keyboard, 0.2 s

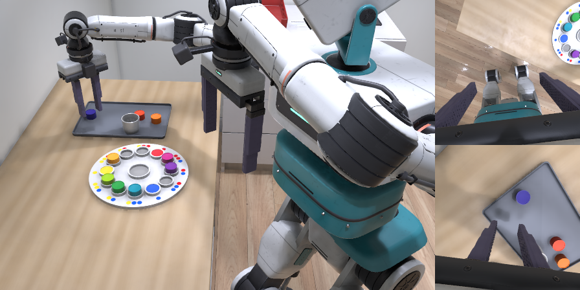R -367 715 1140, 0 100 -1, 74 0 67, 42. L 28 488 663, 0 100 0, -50 0 86, 128. Base. Camera 790, 1 59 80, 100 -2 0

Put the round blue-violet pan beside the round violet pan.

R> a13 f3 w36 e1
